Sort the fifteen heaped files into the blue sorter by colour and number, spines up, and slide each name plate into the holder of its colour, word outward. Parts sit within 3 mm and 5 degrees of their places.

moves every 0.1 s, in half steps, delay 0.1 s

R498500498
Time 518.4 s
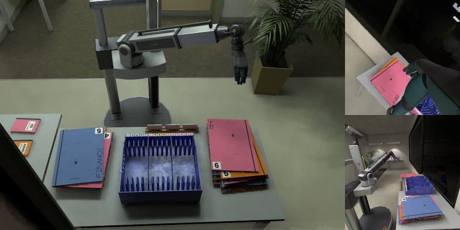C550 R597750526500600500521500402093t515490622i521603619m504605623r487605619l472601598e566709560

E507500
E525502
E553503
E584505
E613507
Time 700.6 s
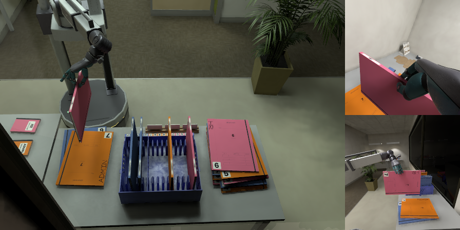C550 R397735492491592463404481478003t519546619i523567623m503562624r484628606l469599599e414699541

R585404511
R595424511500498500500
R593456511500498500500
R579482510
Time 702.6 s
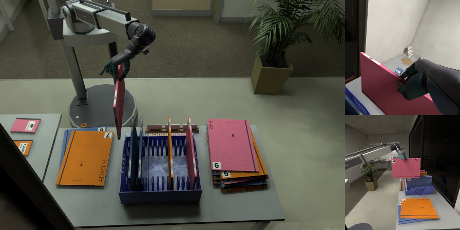C550 R451719477491592462405481477003t520546619i523567623m503562624r484628606l469599599e466685523

B550549501
B551550500
B552551500
B551549501
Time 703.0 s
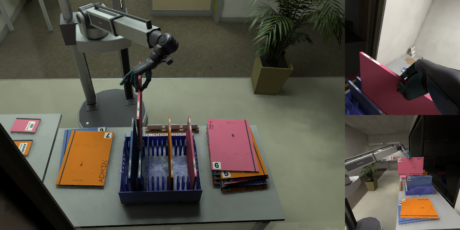C550 R477719460491592463405481477003t520546619i523567623m503562624r484628606l469599599e491685507

B549547501
R496496500 B545544500
B541541500
B537537500
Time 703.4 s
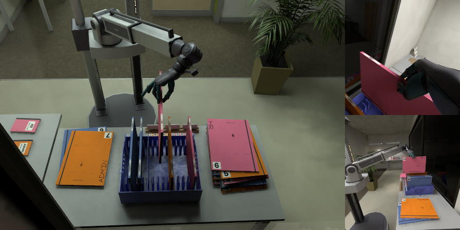C550 R500719445491592463405481476003t520546619i523567623m503562624r484628606l469599599e514685493

B532531500
B526525500
B520519501
B513513501
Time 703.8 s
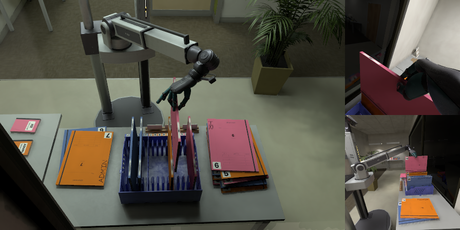C550 R513719436491592463405481476003t520546619i523567623m503562624r484628606l469599599e527685484

hold
hold
hold
hold
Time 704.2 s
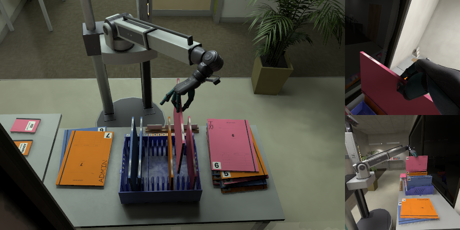C550 R514719436491592463405481476003t520546619i523567623m503562624r484628606l469599599e529685483

hold
hold
hold
hold
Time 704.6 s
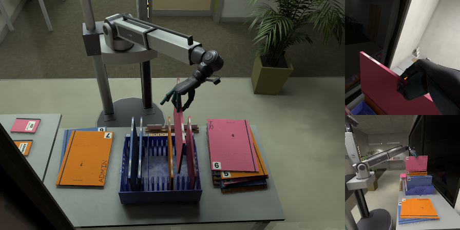C550 R515719436491592463405481476003t520546619i523567623m503562624r484628606l469599599e529685483

hold
hold
hold
R496530504498500498500
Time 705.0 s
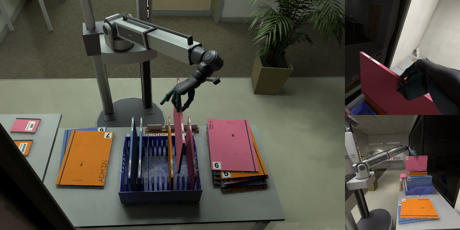C550 R515719436491592463405481476003t520546619i523567623m503562624r484628606l469599599e529685483

R491566509
R489588513498500496500
R491594511496500496500
R493598507
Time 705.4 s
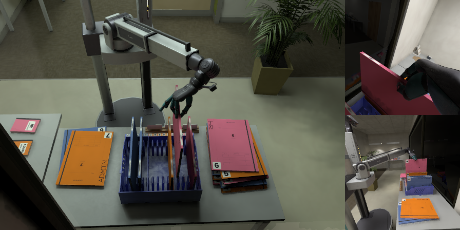C550 R514736438494592461404483477003t520546619i523567623m503562623r484628606l469599599e526700486

R494596503
R496582500
R496564498
R499552494
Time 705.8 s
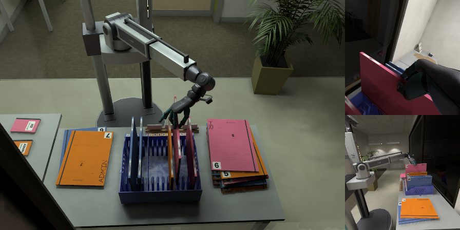C550 R513754438494591460404483477003t520546619i523567623m503562623r484628606l469599599e526716487

R499544490
R499540484
R498542482
R497548488
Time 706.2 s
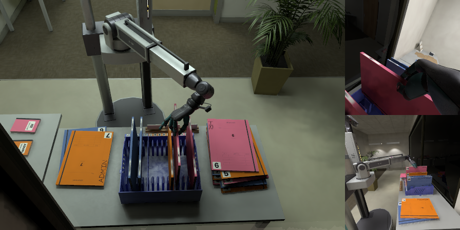C550 R513764436494592460404483477003t520546619i523567623m503562623r484628606l469599599e526724484

R498554498
R499564506
R499568508
R497564506
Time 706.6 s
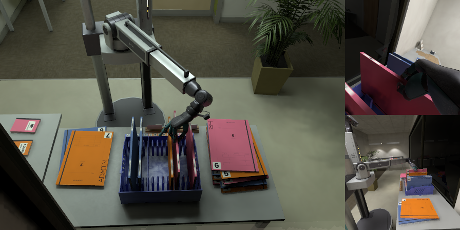C550 R513777436494592460404483477003t520546619i523567623m503562623r484628606l469599599e526736485

R498550504
R498526502
hold
R498498500
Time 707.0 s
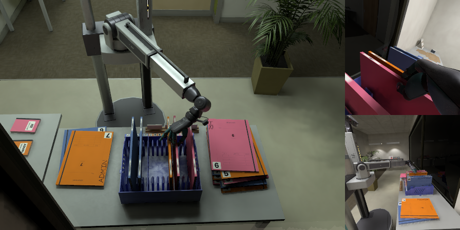C550 R513785437494592460404483477003t520546619i523567623m503562623r484628606l469599599e526742485

hold
hold
Rt498490503i497499500m501500499r499511489l497511493
Rt497479505i497500500
Rt496473505m502499498r499511489l497510493
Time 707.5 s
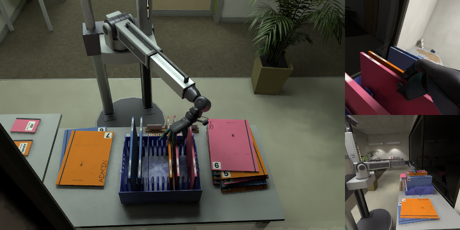C550 R513785437494592460404483477009t518539621i521566623m504561623r483637598l466607595e526742485

Rt497480503l498506495
R498502500t500502500i499500500m499500500l498505495
Rt502513498l498505495
R498500498t502515498l498505495
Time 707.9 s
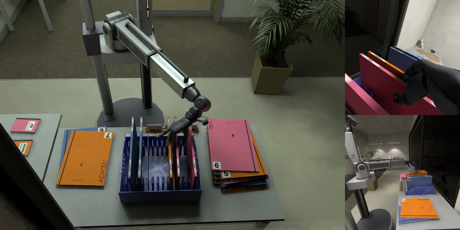C550 R513785437494592460404483477021t517528624i520567623m504561622r483642593l464614588e526742485

Rt501509498m500500501l498506493
Rt501505498
Rt501503499l499503496
hold
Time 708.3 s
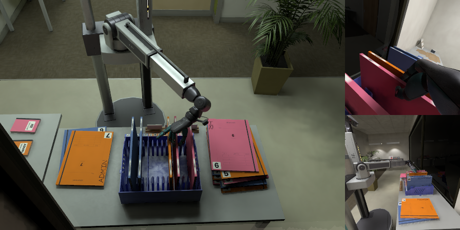C550 R513785437494592460404483477010t518538621i519567623m504561623r483642593l462621581e526742485

Rt500502500
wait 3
R498502498
hold
hold
Rm500501500
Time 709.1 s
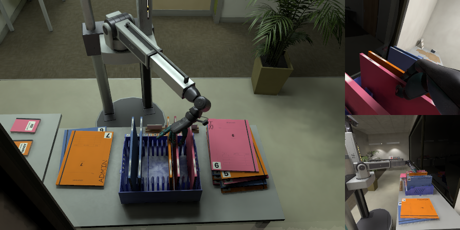C550 R513785437494592460404483477009t518540621i519567623m504561623r483642593l462621581e526742485

hold
R498480498t497471501i502495499m499500500r504466525l509483516
R496448498t497475501r505457527l510476520
R484424497t497483500m500499500r504458521l509476518
R464418493m501500500r502475506l504485509
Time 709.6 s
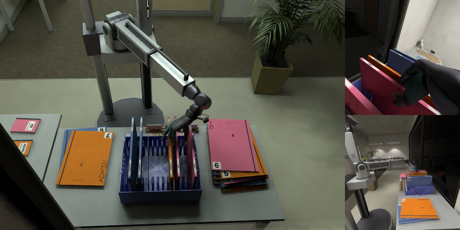C550 R512776436494592460404483477029t515517622i521562622m503561623r487603619l471600600e525734485

R435436484496500500500r501486501
R400470475494502499500t500503500r500489500l500494502
R372494469492502499500t500505500i500504501r500489500l500493503
R364500468492502499500t500507500r500489500l500491503
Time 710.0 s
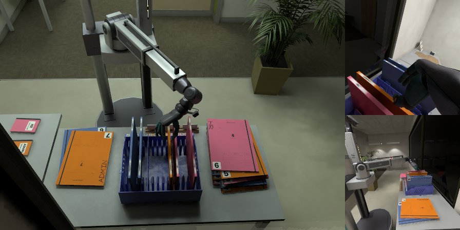C550 R493767432494590457404483478027t515520622i521562622m504561623r488586620l472590604e508728483

R366500471492502501500t500508500r500489500
R364500470492504501500t500510500r500489500l500493502
R364502468492504501500t500502500i500497500r500489500l500493502
R366502469492502499500t501514495i499487497m500495498r500489500l500491502
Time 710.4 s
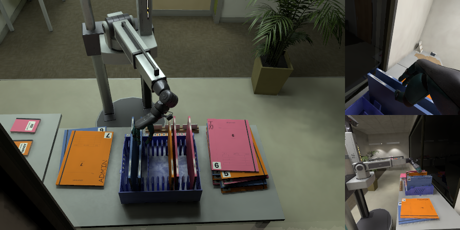C550 R465767426493588453404482481019t515529622i521565623m504561623r488572620l472581607e484729481

R366508469492502499500t500501500i500497500m499500500r500499500l501500500
R366518471492502501500t500502500i500499500m500501500r500498500l500499500
R372534471492502501500t499498502i500504501r500497500l500497500
R376550471492504501500t500503499i500497500m500499500r500493500l500492501
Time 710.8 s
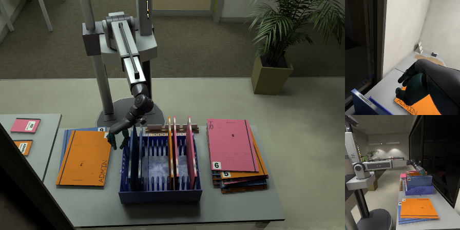C550 R438771420493585448403481482013t515533621i521561622m504561623r488567620l472577607e461734478

R382564472492504499500t502517493i499490497m500495498l500490501
R388574472494502499500t500501500i500501500m499500500l500495500
R392582475494502499500m500502501l500493500
R392584475494502501500t499492504m500503501
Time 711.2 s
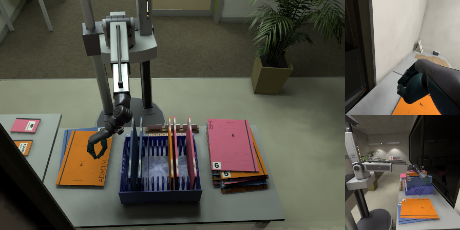C550 R414785414493583444403481485006t515538620i521559622m504560622r488562620l472568608e441747474

R394584475494502501500l500496500
R392584475492502499500
R394582475492502499500
R394584475494502499500
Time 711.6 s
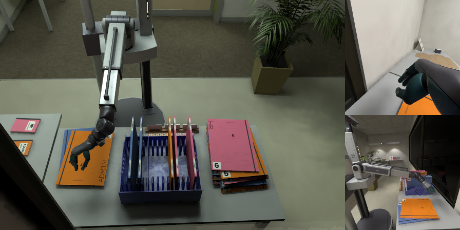C550 R391802409492580440403480487012t515534622i521561622m504561623r488562620l472564608e422763470

R394586475494502499500
R394584475494502501500
R404576478494502501500
R419566481496502500500
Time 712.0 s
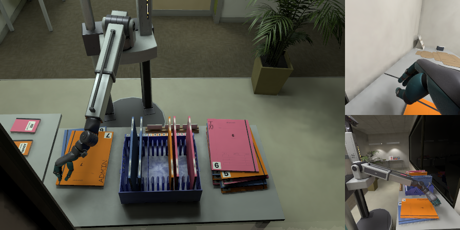C550 R369819405491577437403480489012t515534622i521561622m504561623r488562620l472564608e404779465

R445546487498502500500
R475522492
hold
R502500500
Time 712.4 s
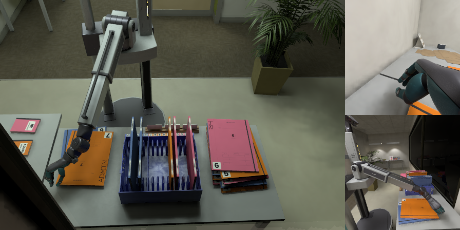C550 R362825403491577436403480490012t515534622i521561622m504561623r488562620l472564608e397785463

hold
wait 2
R502500498
hold
hold
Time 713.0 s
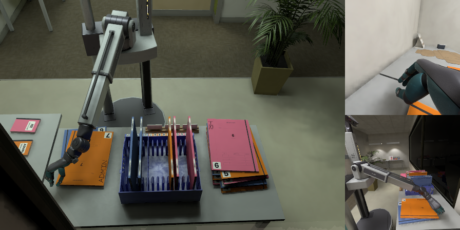C550 R362825403491577436403480490012t515534622i521561622m504561623r488562620l472564608e398785463

hold
R500524498t500496500i500504501m500504500r500504500l500504500
R500550498t500492500i500508501m500508500r500507500l500507500
R502560498t500489500i500510500m500511500r500509499l500510500
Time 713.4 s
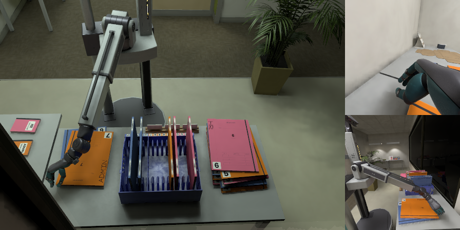C550 R362830403491577436403480490019t515531622i521565623m504564623r488565620l472567608e398789463

R504558502t500488500i500511500m500511500r500510500l501510499
R510540523t500488500i500511499m500511500r500511500l500511498
R516522544t500489500i500511499m500510500r500511500l500510498
R521506558m500507500r500508500
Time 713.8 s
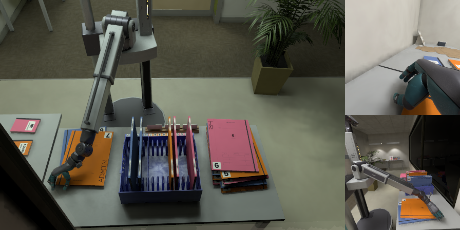C550 R364838407491576436403480490046t515517622i521578623m504578623r488579620l472580607e399797467

R523502560r500504500
R523502562r500502500
R523502560r500501500
R523502560t498497500
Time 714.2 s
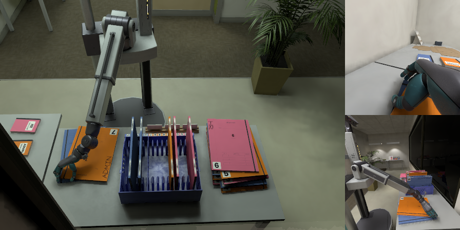C550 R369838420491576436403480490052t516515622i521582623m504582623r488583620l472583606e404796479

R523502560r500499500
R523502560
R523502560t497497500
R523502558
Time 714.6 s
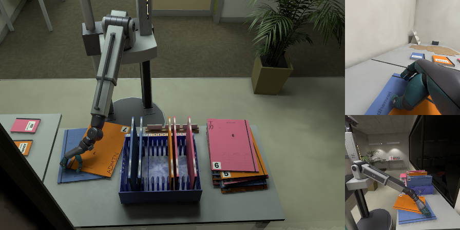C550 R374838433491576436403480490054t516513622i521582623m504582623r488583620l472583606e408795492

R520498550t497498500
R510478523
R500462496
R497468488t499500500
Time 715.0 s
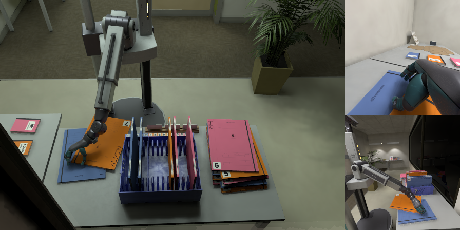C550 R377834439491576436403480490056t513511622i521582623m504582623r488583620l472583606e411791498

Rt501501500
Rt502502500
hold
R500496498t501502500i500497500m500498500r500498500l500498500
R500478498t500505500i500493500m500495500r500495500l500495501
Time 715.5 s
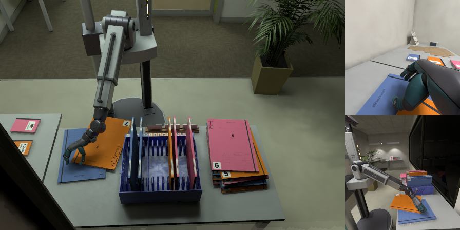C550 R376832439491577436403480490054t515513622i521582623m504582623r488582620l472583606e410790497

R500458498t500508500i500490500m500492500r500492500l500492501
R500448500t500510500i500489500m500490500r500490500l500493501
R500452500t500508500i500496500m500495500r500495500l500492501
R500470500t500506500i500497500m500495500r500494500
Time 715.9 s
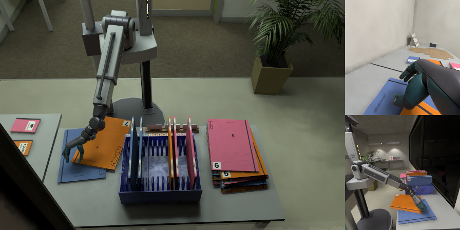C550 R376824439491577436403480490035t515521622i521571623m504573623r488573620l472575607e411781498

Rt500498500i500501500m500499500
Rt501505498i500495499m500496499
Rt500501500i500500501m500499500
Rt500502500i500501500
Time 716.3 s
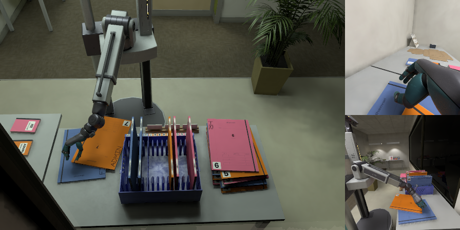C550 R376821439491577436403480490029t515525621i521569622m504569622r488569620l472571608e411780498

Rt501511497i500496499m500497499
Rt500501500i500498499m500499500
Rt500504499i500495500 B495498500
Rt500508498i500493500m500498500 B485494500
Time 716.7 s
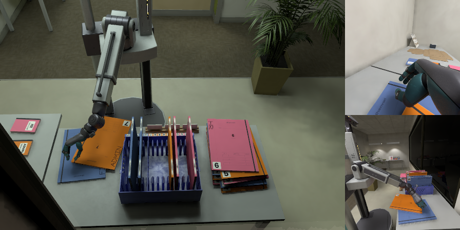C550 R376821439491577436403480490021t516531621i521567622m504568622r488569620l472571608e410780499

Rt501515495i500491498m500496499 B473489500
Rt499495501i500504500m500501500 B463485500
Ri500507501m500502501 B454481501
B447478501
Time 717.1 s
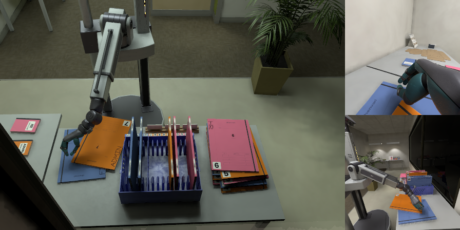C550 R369821449491577436403480490014t516536619i521563622m504566622r488569620l472571608e401780512

Rt500495502 B442476500
B438475500
B437475501
B438475501
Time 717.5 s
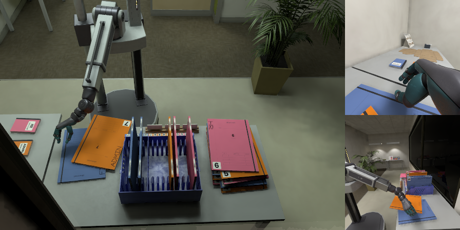C550 R354821471491577436403480490026t515527622i521568623m504568623r488569620l472571608e386780534

R500500498 B442476500
B447478500
B454481501
B464485501
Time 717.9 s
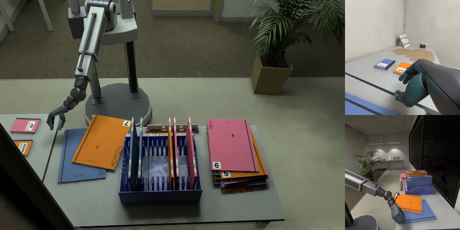C550 R339821492491576436403480490026t515527622i521568623m504568623r488569620l472571608e372780553

B474489500
B485494500
hold
hold
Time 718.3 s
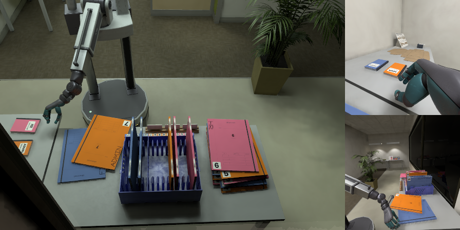C550 R334821500491577436403480489026t515527622i521568623m504568623r488569620l472571608e368780560

hold
hold
hold
hold
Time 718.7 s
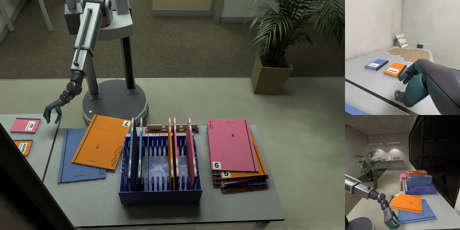C550 R334821500491577436403480489026t515527622i521568623m504568623r488569620l472571608e368780560

hold
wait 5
R498500500
hold
hold
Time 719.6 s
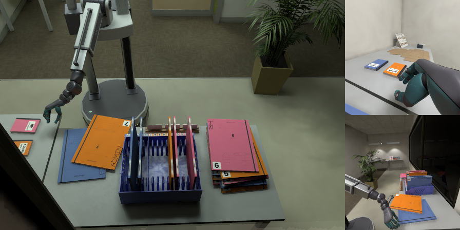C550 R334821500491577436403480489026t515527622i521568623m504568623r488569620l472571608e368780560

hold
R535504511497490510500
R574506523496478522500
R605508534493468530500
R619512537491462533500
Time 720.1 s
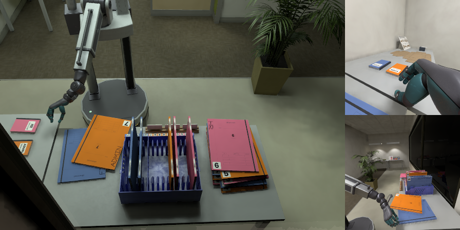C550 R344822504490574434407470480026t515527622i521568623m504568623r488569620l472571608e377784568

R627512539491460535500
R629512540491460535500
R627512539493458536500
R627514539493458536500
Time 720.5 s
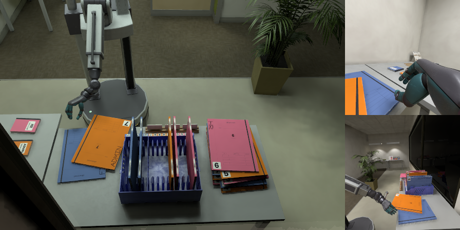C550 R367823511490568428423448462026t515527622i521568623m504568623r488569620l472571608e389791580

R627512539491458535500
R627512539491458535500
R627512537493458536500
R627512537493458536500
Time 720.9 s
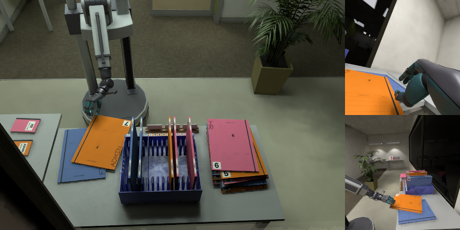C550 R397825520496562421458427445026t515527622i521568623m504568623r488569620l472571608e404800595

R627512537491458535500
R621516537491460533500
R600540529494466528500
R571564514496474520500
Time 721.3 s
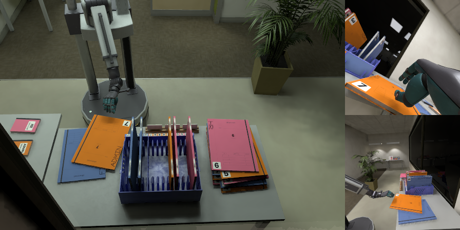C550 R423828528503557418494418443026t515527622i521568623m504568623r488569620l472571608e414807601

R539574487499486510500
R515564463
R505540446
R501514440
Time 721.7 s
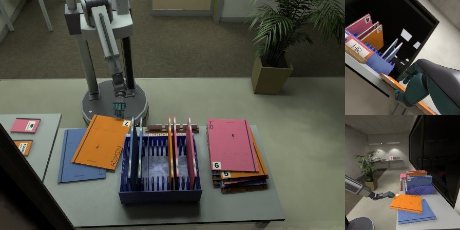C550 R431842525506556417504417444026t515527622i521568623m504568623r488569620l472571608e416819595

R502502452
R501498472
hold
hold
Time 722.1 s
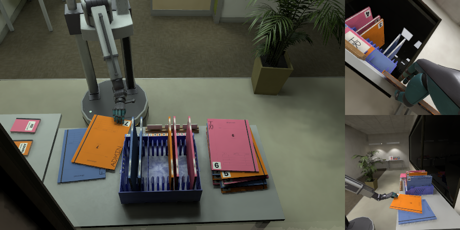C550 R431842516506556418504417444026t515527622i521568623m504568623r488569620l472571608e417819589

hold
R500500498
Rt501509500i500495500m500493500r500493500l501504500
Rt503520496i500488498m500491498r499495501
Rt503521495i500488497m500491497r499494500l501504500
